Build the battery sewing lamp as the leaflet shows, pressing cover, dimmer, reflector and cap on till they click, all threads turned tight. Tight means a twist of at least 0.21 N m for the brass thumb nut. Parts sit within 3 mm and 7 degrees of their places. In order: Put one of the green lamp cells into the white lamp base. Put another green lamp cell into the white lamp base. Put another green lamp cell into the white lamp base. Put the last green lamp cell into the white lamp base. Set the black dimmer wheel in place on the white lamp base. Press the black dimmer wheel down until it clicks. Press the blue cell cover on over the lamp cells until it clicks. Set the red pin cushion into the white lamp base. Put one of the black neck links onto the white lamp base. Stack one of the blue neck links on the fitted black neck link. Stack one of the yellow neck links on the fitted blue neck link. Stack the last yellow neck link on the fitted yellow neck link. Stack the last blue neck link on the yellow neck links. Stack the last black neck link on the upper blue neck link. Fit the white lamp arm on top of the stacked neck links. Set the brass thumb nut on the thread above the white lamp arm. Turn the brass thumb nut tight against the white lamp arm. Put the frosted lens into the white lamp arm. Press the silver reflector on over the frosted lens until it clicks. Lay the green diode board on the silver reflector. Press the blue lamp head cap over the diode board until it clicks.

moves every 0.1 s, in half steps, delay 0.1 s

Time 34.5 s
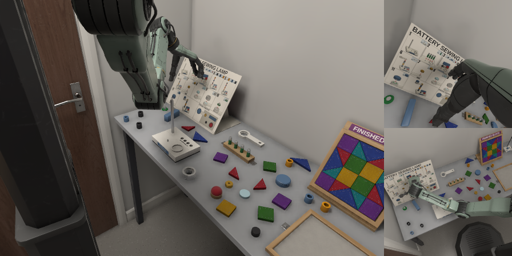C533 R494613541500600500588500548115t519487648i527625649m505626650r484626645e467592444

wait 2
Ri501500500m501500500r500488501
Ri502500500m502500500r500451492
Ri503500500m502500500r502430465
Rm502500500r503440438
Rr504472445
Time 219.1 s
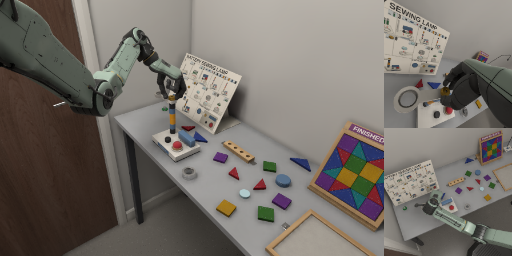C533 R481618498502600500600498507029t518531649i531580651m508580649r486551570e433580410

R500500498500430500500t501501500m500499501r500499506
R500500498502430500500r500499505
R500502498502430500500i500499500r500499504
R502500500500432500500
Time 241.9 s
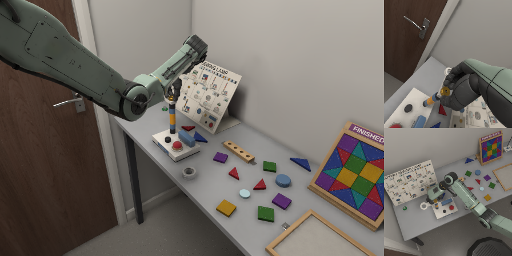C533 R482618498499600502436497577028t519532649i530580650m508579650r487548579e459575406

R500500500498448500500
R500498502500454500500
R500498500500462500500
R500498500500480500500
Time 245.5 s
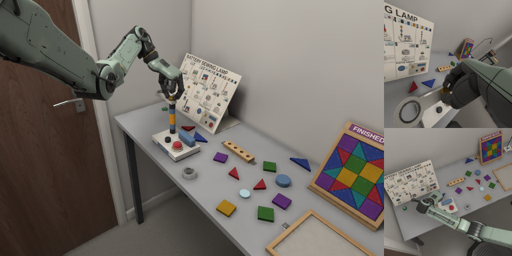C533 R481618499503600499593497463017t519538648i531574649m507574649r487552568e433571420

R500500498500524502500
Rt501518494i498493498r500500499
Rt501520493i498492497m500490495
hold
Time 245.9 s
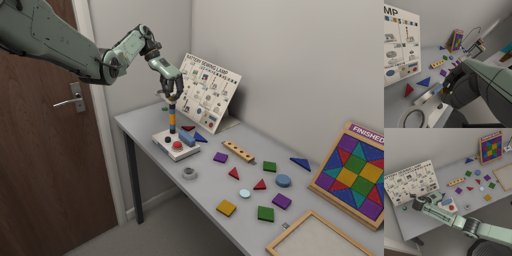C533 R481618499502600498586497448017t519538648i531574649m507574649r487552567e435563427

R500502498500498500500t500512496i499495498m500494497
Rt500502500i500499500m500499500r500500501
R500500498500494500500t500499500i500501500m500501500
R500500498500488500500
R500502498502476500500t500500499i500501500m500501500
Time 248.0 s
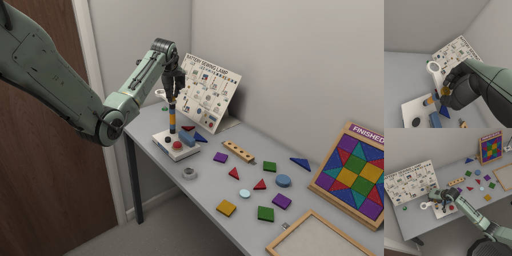C533 R481619498501600502517498598028t520532649i531579650m508580649r487549579e443589393

R502500500500430502500
R502500500500430502500
R502500500499428504500
R500500500497428503500
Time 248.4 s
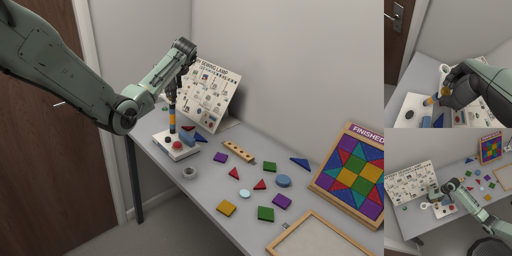C533 R482619498500600503464497593028t520532649i531579650m508580649r487549579e453582399

R502498500498434501500
R500498500500440502500
R500500500500446502500
R500498500500456500500
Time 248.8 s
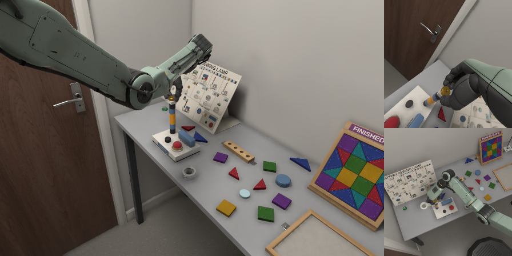C533 R482619498498600502420497559028t520532649i531579650m508580649r487549579e464565413

R500498502500464500500
R500500502500466500500
R500498500500468500500
R500498500498480500500
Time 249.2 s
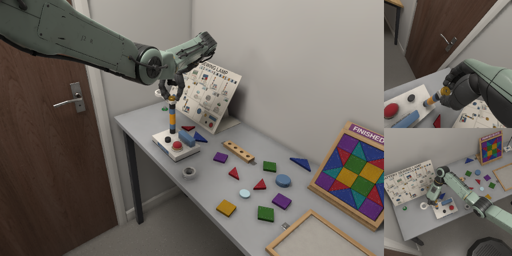C533 R482619498497600501407497537028t520532649i531579650m508580649r487549579e467555420

R500498500
hold
hold
Rt500502500i500497500
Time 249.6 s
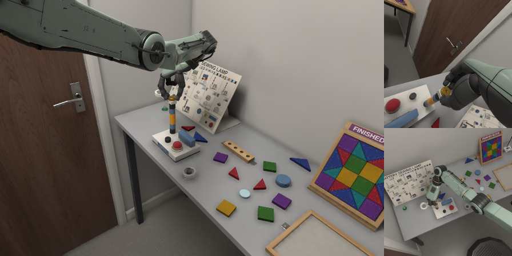C533 R482619498497600500404497528028t520532649i531579650m508580649r487549579e468549423

R500500500502502500500t500506500i500494500m500496501
R500500500502506500500i500494500
R500502498500510500500t500506499i500493499m500495500
R500500500500516500500t500500499i500498499m500494499
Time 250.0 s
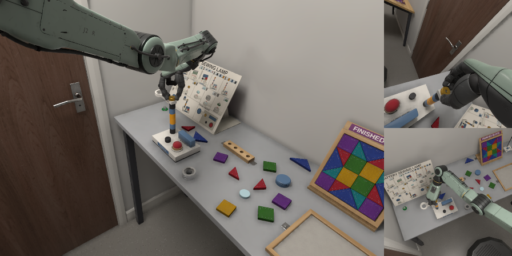C533 R482619498497600501405497530021t520535649i531575651m508577650r487549579e468551422

R500500500500524500500t501507498i499495498m500496498
R500500498500534500500t502519495i498491497m500493497r500500497
R500500498500542500500t503529491i497486496m499489495
R500500500500548500500t504527491r500500496
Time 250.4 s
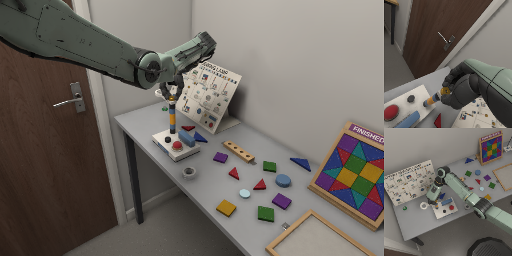C533 R482619498498600501412497547018t518537648i531573650m508575650r487549579e465561416

R498500500500552500500t504521493i498488496m499491496r500500497
R500502502500554500500t505521493m500490496r500500497
R500502502500554500500r500500497
R500500502500554498500t505523492i497487496r500501497
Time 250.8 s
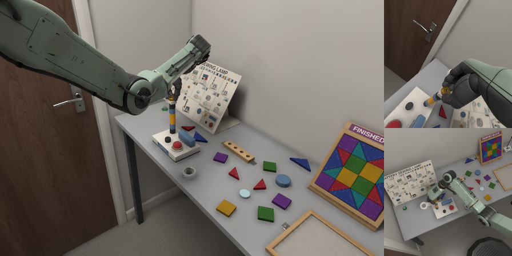C533 R482619498498600502441498581016t518538648i532573650m508574649r487549574e457577404

R500500500500554498500t506526490i497486495m499489495r500501497
R500500500500556500500t506524492i497487496m499490496r500501497
R500502502500556500500t505521493i497488496m500491496r500501497
R500502502500554498500
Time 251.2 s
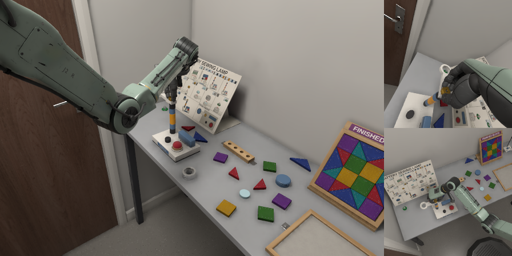C533 R482619498499600502475498597016t518539648i532573650m507574649r487550570e451584398

R500500500500554498500t506525491i497487495m500490496r500501498
R500500502500554500500t507526491i496486495r500501499
R500502502500554500500t506521494i497488496m499491497
R500502500500554500500t507524492i497487495m500491496
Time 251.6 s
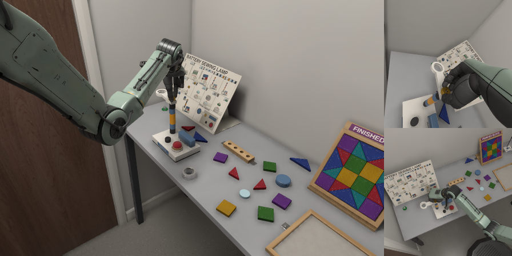C533 R481619498500600503516497599016t518538648i532572650m508574649r487551568e444589393

R500500500498554500500t507527490i497485494m500489495
R500502502498554500500t506523492i497487495m500491496
R500502502500556500500t506521493i497488496m500492496
R500500500500556500500t507524492i497488496m500491496
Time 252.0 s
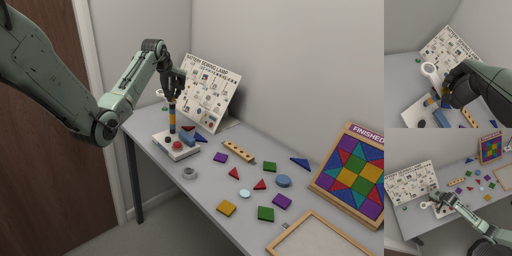C533 R481619498501600502555498584016t518538648i532572650m508574649r487551568e438590393

R500500500498554500500t508527490i496486495m499489495
R500502502498554500500t508524492i497486495m499490496
R500502502500556498500t508527490m499489495
R502500500500556500500t509530489i497484494m500488495
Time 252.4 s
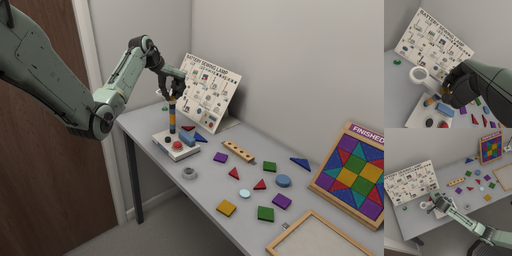C533 R481619498502600502584498554016t518538648i531572650m507574649r487551568e434588398

R502500500498554500500i496484494m500487495
R501500502498554500500
R501500502500556500500
R502500500500556500500
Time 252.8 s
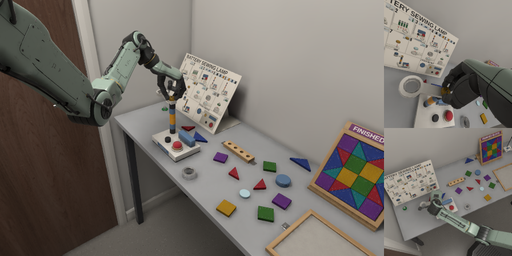C533 R481619498503600501599497515015t516538648i532572650m508574649r487551568e433582407

R502500500498556501500t512530488
R502500500498556501500
R502500500500554500500
R502500499500538500500
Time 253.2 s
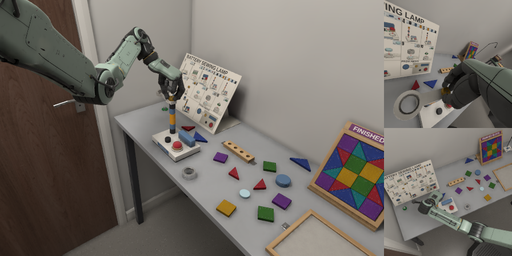C533 R481619499503600499596497472015t516539648i532572650m508574650r487551568e433572419

hold
R502500499500504502500t513530489i496484494
hold
Rt511527490i496485495m499488495
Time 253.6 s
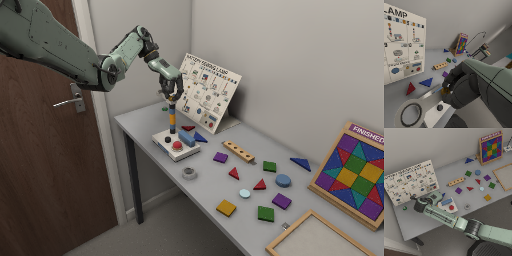C533 R481619499503600499590497457015t517539648i532572650m508574650r487551568e434566424

R502500500t504513497i498493498m500495498
Rt498500500i500499500m500501500
R502498500i501500500
Rt499500499m500502500
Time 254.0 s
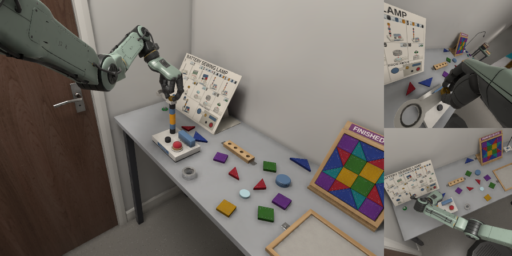C533 R481619499502600499590497456017t518537649i532573650m507574650r487551568e434566424

R500498500t500500499i500501499
R500496500t500500499i499502499m500502500
R500494500t501496500i499507500m500506500r500499502
R500494500t502492500i499511500m501509500r500498506
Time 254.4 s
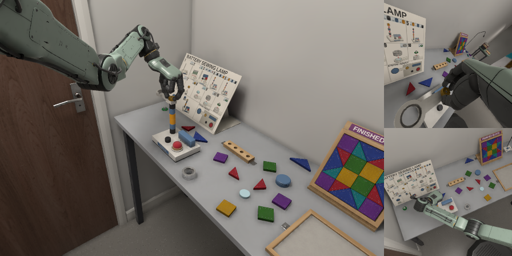C533 R482618499502600499590497456022t517535648i532575650m507577650r487551568e434566424

R500480502500496500500t502490500i499512500m501511500r500499506
R497462505500490500500t502490500i500511500m500511500r500499507
R488466516500474500500t501490500i500510500m500510500r500499506
R478484530500452502500t501489500i500510500m500510500r500499505
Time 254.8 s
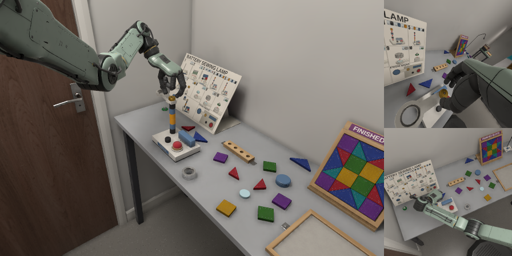C533 R481613499502600499591497460043t519525648i531587650m508588650r487550574e434566424

R475496535500442502500t500489500i500511500m500511500
R475500537502440500500t500490500i500510500m500510500
R477502538502438500500i500506500m500505500r500500501
R477502538501438502500
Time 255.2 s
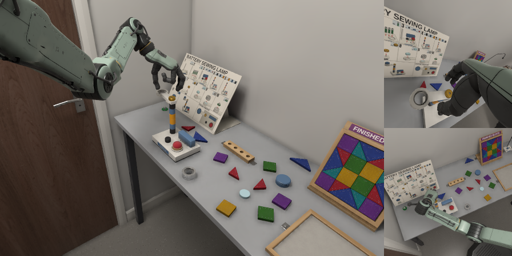C533 R476611507502600499600498500070t519513648i531601650m508602650r487549579e431572420

R477502538501440502500
R477502538501440502500
R480512530501450502500
R487524521502466500500
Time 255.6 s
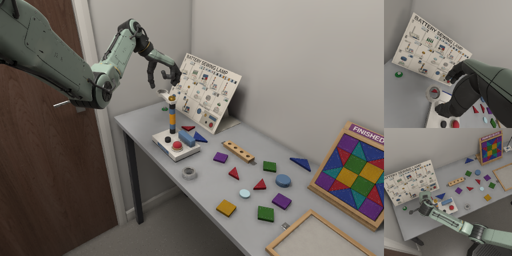C533 R471612515501600500589500545075t519509648i531603650m508603650r487549580e431576416

R491522510502482500500
R497510503
hold
hold
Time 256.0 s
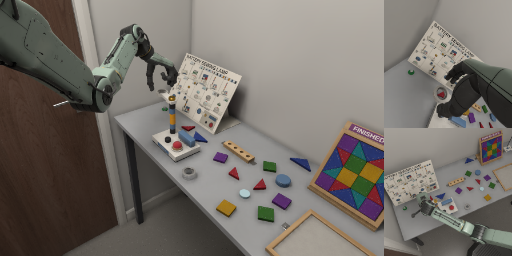C533 R469615518500600500580500560075t519509648i531603650m508603650r487549580e432577414

R500518498
R499536498
R495536495
R493526494500498500500
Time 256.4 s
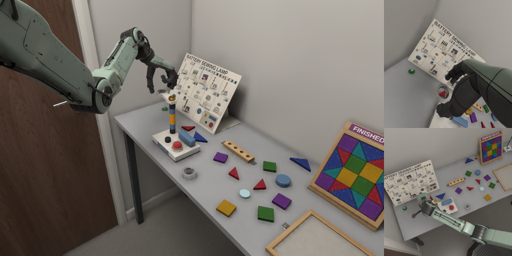C533 R469620518500600500581500559075t519509648i531603650m508603650r487549580e431579412

R490514491
R486504490
R486500490
R486500490
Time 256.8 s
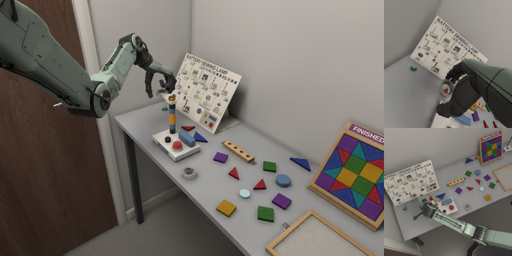C533 R466623516500600500580500560075t519509648i531604650m508603650r487549580e430580411

R492500492
Ri499498500
Ri499497500
Rm500497499
Ri499496500
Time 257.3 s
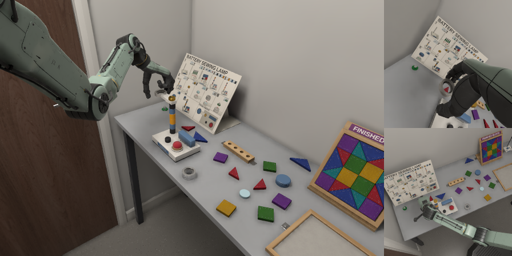C533 R465623515500600500580500560077t519509648i531605650m508605650r487549580e430581409

R497500495m500496499
R493500494m500496500
Ri499496500
R497498495
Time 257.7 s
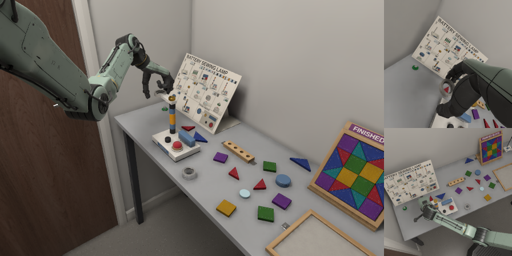C533 R464623515500600500580500560076t519509648i531604650m508605650r487549580e429581409

Ri499496500m499495500
R499500496
R499498496i499496501
R499482496i499496501
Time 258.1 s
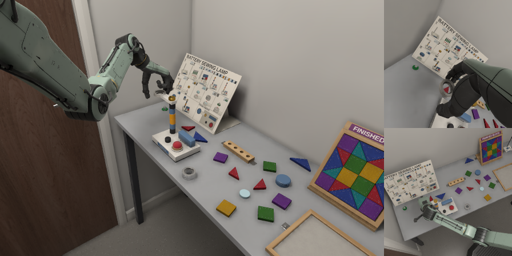C533 R464623515500600500580500560076t519509648i531603650m508604650r487549580e429582409

R499466496m500495500
R499458498
R499464498m500499500
R500478500i501502499m500503500
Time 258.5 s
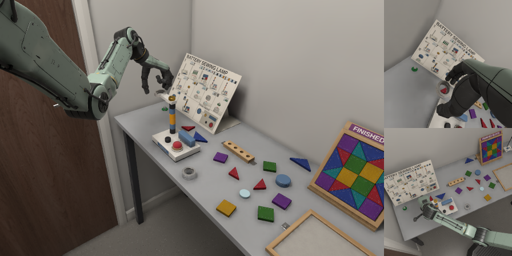C533 R464616514500600500580500560072t519509648i530600651m508599650r487549580e429581410

R501494502i501503499
hold
Rm500501500
R503500495t500503500i500498500m500498500
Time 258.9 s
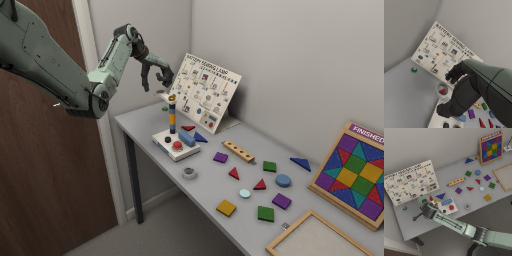C533 R464615514500600500580500560074t519509648i531603650m508602650r487549580e429580410

R522502476500496500500t500507500i500494500m500494500
R548504454500490500500t500510500i500491500m500491500
R574506431500484500500t500511500i500489500m500490500
R588508414500482502500t500500501i500499500m500499500
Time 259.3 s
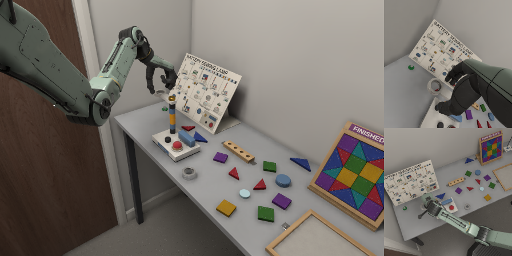C533 R471615507500600500577500564060t519517648i531596650m508595650r487549580e432583406

R592508407500480502500t501511499i499495500m500495499r500500498
R592508409500480500500t500499500i500499500m500498500r500499500
R589510410500480500500t500503500i500495500m500495500
R589512410498480500500t500503500i500498500m500498500r500500501
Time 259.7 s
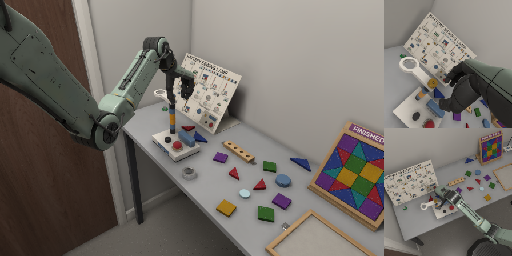C533 R492617487500600500566500575049t520523648i530591650m508590650r487548579e439591391

R587518412498482500500t501522496i499490498m500491497r500501498
R583524413500482500500t499500500i500499500m500499500r500501500
R576532413500482500500t500501500i500498500m500498500
R572536414500484500500t499490502i501504501m500503502
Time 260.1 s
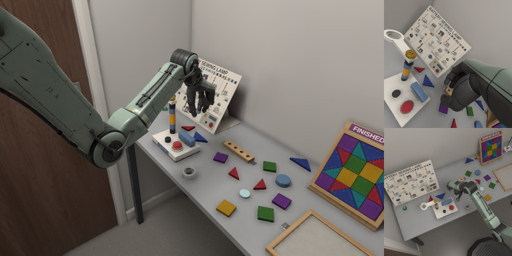C533 R513622465500600500552500585038t519529648i530586649m508586649r487549579e447595377

R565544417498484500500
R560550420498484500500
R556552421500486500500
R554554420500486500500
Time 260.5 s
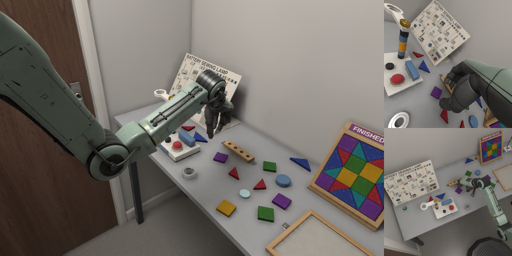C533 R525632449499600500543500591043t519525649i531588650m508587650r487549580e450596371

R554554422500486498500
R553552424499486498500
R554554422498486500500
R555554423500486500500
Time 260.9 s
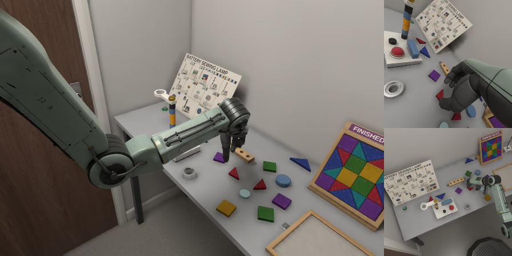C533 R537644431500600500532500595044t519525649i531588650m508587650r487549580e454595364

R555552423500486500500
R551552426498486500500
R538552443499490498500
R524548467499494498500
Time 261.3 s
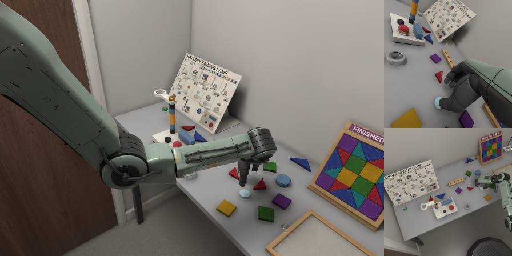C533 R550657413500600500521500598044t519525649i531588650m508587650r487549580e466591360

R510528486
R501508496
R498500500500500500500
hold
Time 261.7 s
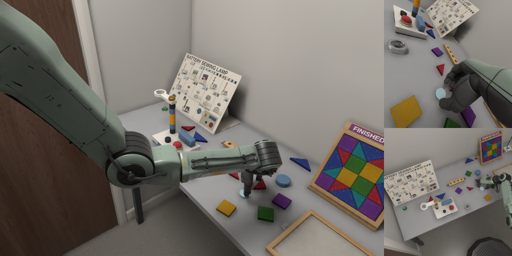C533 R551661411500600500520500598044t519525649i531588650m508587650r487549580e468590359

R500502500
R500514502
R500524502
R500528502
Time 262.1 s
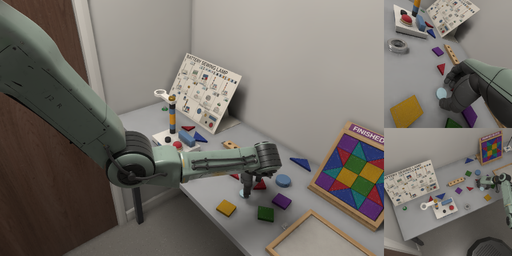C533 R551663412500600500520500598044t519525649i531588650m508587650r487549580e468590360

R500526502
R500522502
R500518500
R500510500
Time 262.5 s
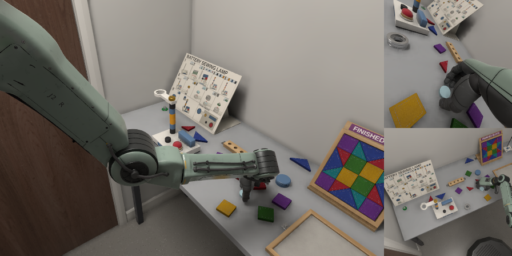C533 R551669412500600500520500598044t519525649i531588650m508587650r487549580e470589360

hold
R498504500
hold
Rt500504500i500499500m501498500
Rt500507500i500496500m500495500
Rm500495500
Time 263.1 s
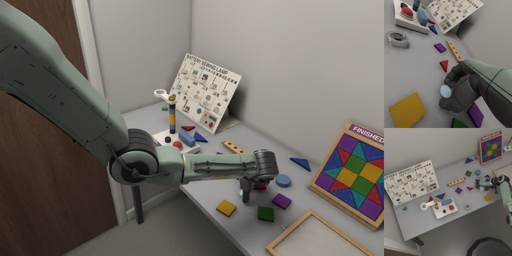C533 R551669412500600500520500598043t519525649i531587650m508586650r487549580e470589360

Ri500496500m500495500
Rt500506500i500496500m500495500
Rt500506500i500496500m500495500
Rt500503499i500496500m500498499
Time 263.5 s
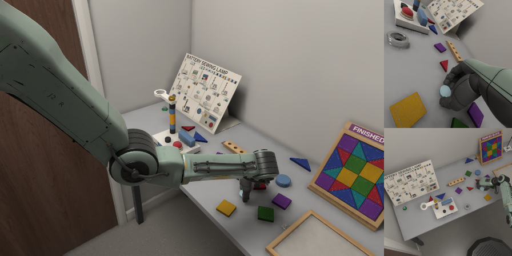C533 R551669412500600500520501598034t519528649i531582650m508580650r487549580e470589360

Rt500502499i500495500m500500499
Rt501508498i500499500m500497499
Rt501514498i499498499m500495499r500500498
Rt502519496i499496498m500493498r500500496
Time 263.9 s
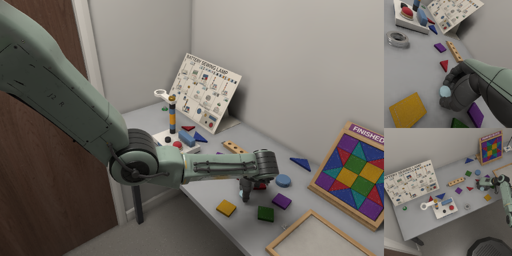C533 R551669412500600500520500598032t519529649i531580650m508579650r487549580e470589360

Ri499494498m500493498
Rr500500497
Rr500500497
Rr500500497
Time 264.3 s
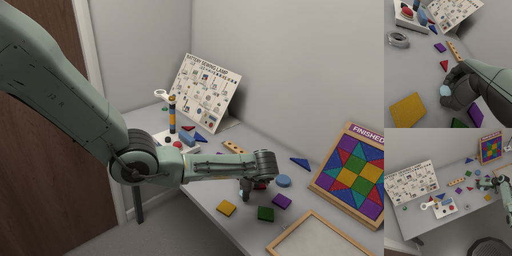C533 R551669412500600500520500598030t519531649i531581650m508579650r487549575e470589360

Rt501516496m499492497r500500497
Rr500501497
R498500501
R497476505r500501497
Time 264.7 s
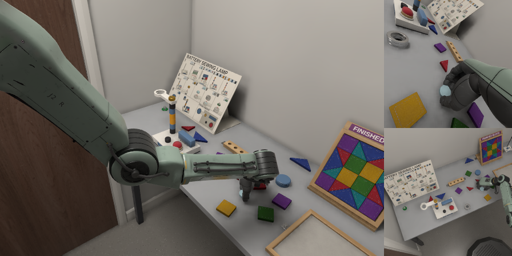C533 R551669412500600500520500598030t519531649i531581650m507579650r487550571e470589360

R491450512
R470438538r500501497
R445438567500502500500
R435440581
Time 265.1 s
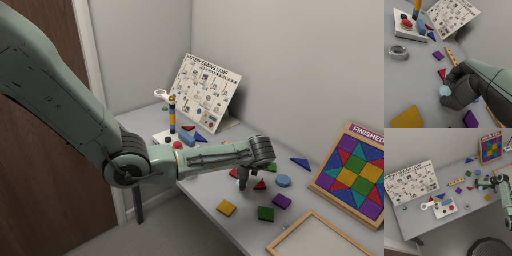C533 R544657420500600500521500598029t520531649i531581650m507579650r487551568e462593362

R432444585
R434444585500502500500
R435444581
R435444581501502502500
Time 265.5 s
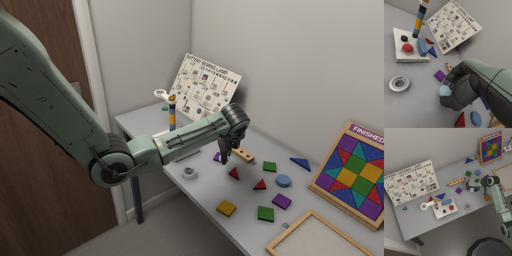C533 R531646437501600499522500598029t520531649i531581650m507579650r487551567e455595365

R433444583
R435444583
R435444583500502500500
R435444583
